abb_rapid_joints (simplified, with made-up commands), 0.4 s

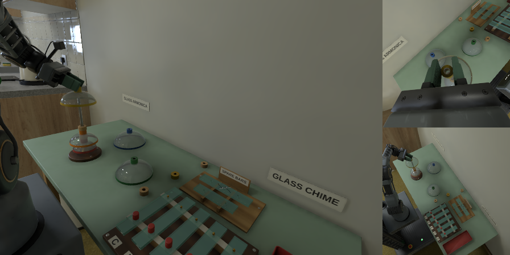R joints -67 22 95 -56 89 -58, 366 329 293, 67 -55 -50, -63 -77 -1, 26. Torso joints 449. Camera 84 -444 439, 73 58 -36, 64 -76 8
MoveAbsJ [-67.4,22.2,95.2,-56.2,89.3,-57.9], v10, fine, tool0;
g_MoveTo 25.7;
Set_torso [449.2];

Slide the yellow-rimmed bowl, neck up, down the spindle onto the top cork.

MoveAbsJ [-67.3,24.6,97.5,-56.3,86.6,-54.0], v80, fine, tool0;
g_MoveTo 0.0;
